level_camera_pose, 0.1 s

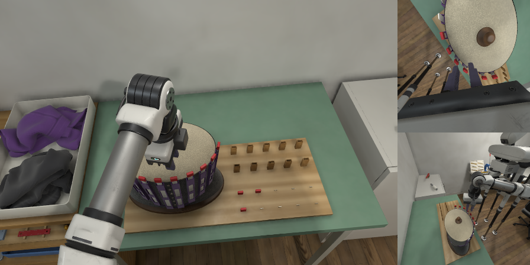R -93 570 360, 3 100 7, 20 -7 98, 22. Base. Camera 868, -4 79 61, 100 6 0
R477642340503600507520493598022 B500500500

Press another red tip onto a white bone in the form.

R490643343502600506516494598022
